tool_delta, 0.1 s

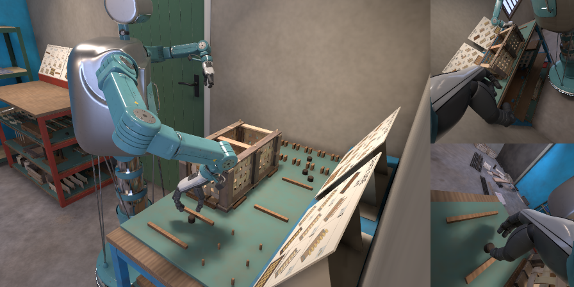R -73 584 743, 0 100 0, -99 0 13, 38, tips 15 20 124, 24 73 125, 6 74 125. L -34 376 1520, 0 100 0, -36 0 93, 25, tips 17 -19 107, 17 -75 107, 6 -43 74. Base. Camera 655, 1 43 91, 100 -2 0

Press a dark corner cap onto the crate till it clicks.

R499498514500500500499t500500501i500501500m500500500 L500500500500500500499t500500500i500500500m500500499
